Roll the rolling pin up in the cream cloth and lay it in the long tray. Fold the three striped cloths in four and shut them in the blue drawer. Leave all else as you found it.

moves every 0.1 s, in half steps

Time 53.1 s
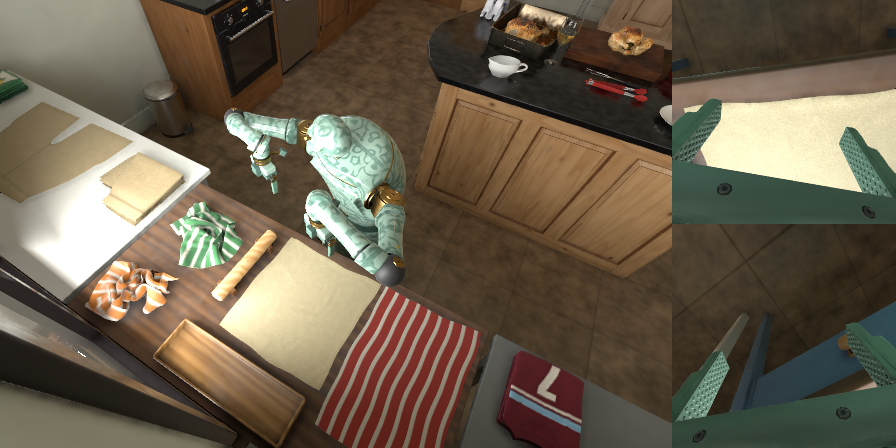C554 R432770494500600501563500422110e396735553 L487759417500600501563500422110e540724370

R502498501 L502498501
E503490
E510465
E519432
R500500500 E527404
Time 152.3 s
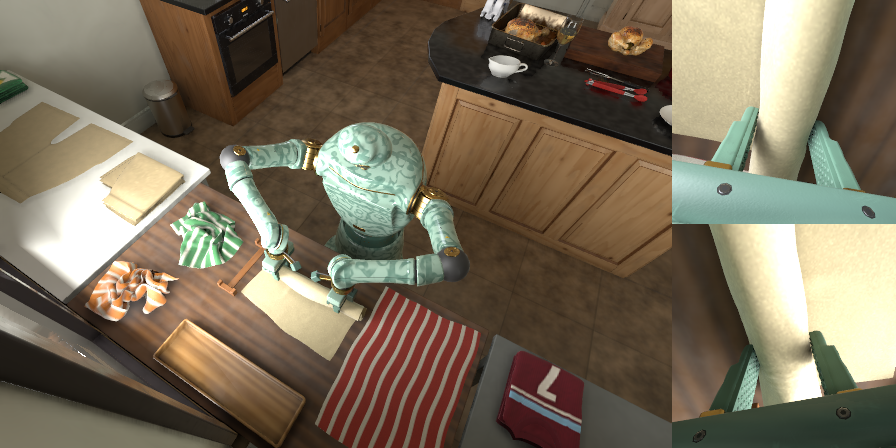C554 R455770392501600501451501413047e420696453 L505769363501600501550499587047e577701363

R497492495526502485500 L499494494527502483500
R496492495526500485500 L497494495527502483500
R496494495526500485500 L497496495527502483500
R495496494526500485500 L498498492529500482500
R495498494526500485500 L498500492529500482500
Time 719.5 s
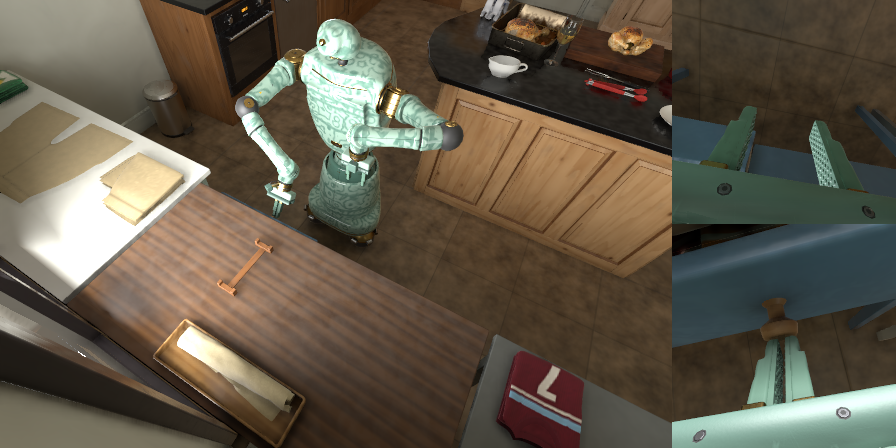C554 R438803477472583452414500550005e413716547 L520746478500600500586500449051e593688474

R488498486
R487500485494502502500
R486500486
R486500486
R487500485
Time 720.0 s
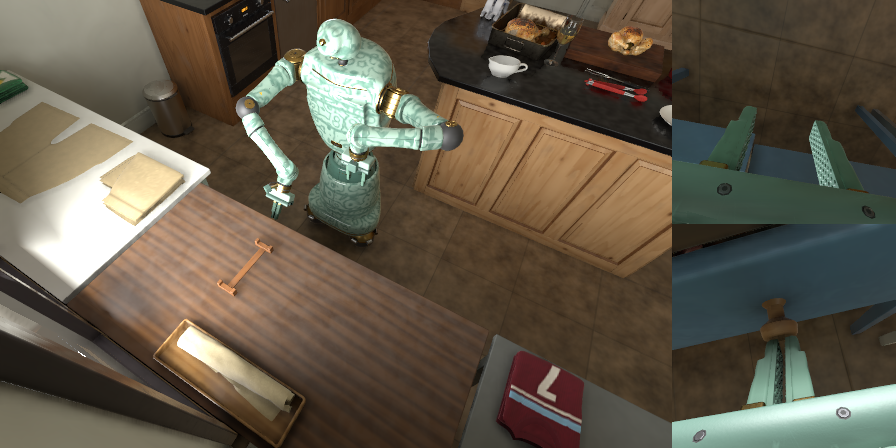C554 R437803474471582450414500551005e413717547 L520746478500600500586500449051e593688474

R487500485
R487500487
R487500488
R486500486
R487500485
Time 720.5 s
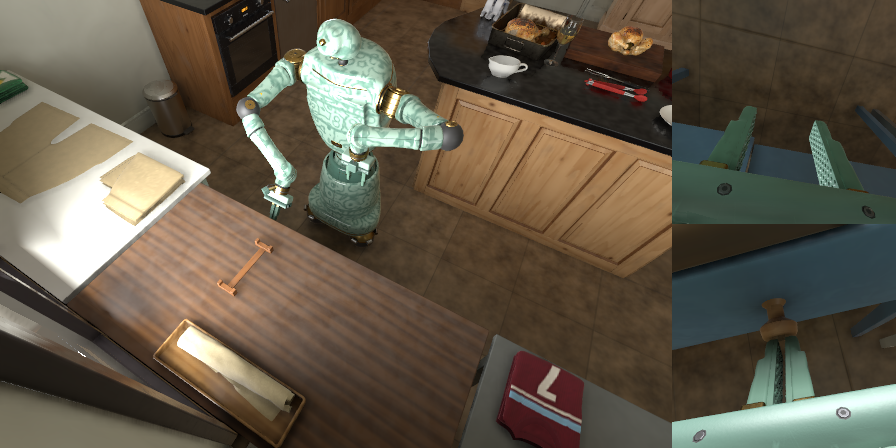C554 R435803472471582450414500551005e414718546 L520746478500600500586500449051e593688474

R487500485
R487500488
R487500488
R486500486
R486500486
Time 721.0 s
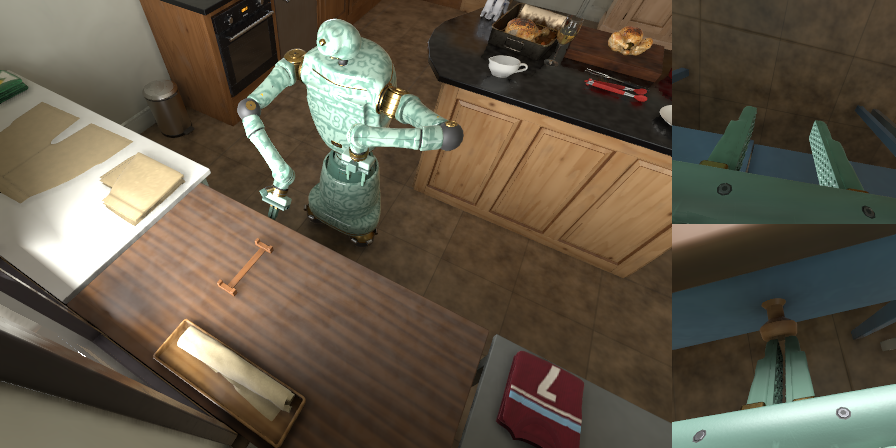C554 R433803469471582450414501551005e414719546 L520746478500600500586500449051e593688474

R486500486
R487500488
R488500489
R489500491
R489498491
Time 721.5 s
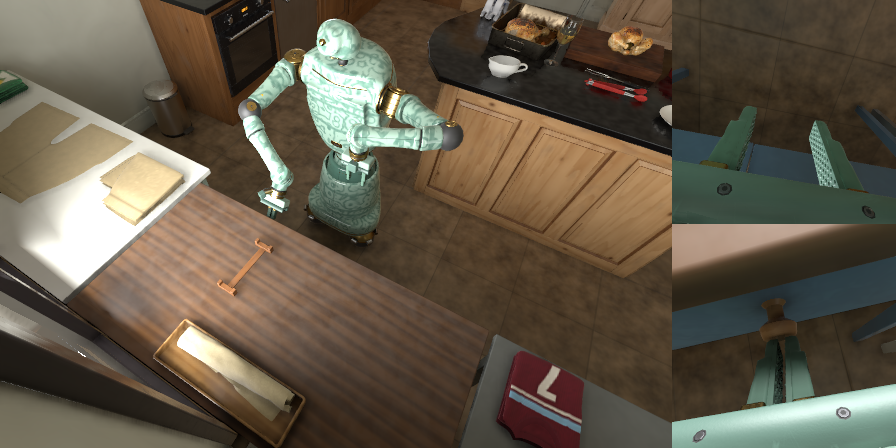C554 R432803467471582450414501551005e415719546 L520746478500600500586500449051e593688474

R489498491
R488500489
R488500489
R487500488
R499502498500500500500
